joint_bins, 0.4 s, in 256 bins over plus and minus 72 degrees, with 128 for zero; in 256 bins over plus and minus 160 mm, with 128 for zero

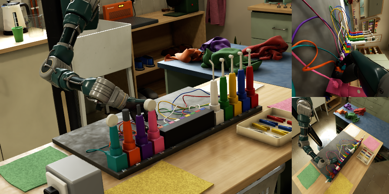R joints -32 34 60 80 91 -62 -113, 258 -655 63, 40 -45 -80, 80 59 7, 4, tips 15 32 124, 16 59 125, 7 45 62, -10 43 56, -22 42 51. Torso joints 783. Base. Camera 156 -2103 710, 6 94 -34, 99 -9 -8

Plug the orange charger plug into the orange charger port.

129 128 128 127 128 128 127 0 129 137 124 130 119 123 128 128 128 128 128 128 128 128 128 128 128 128 128
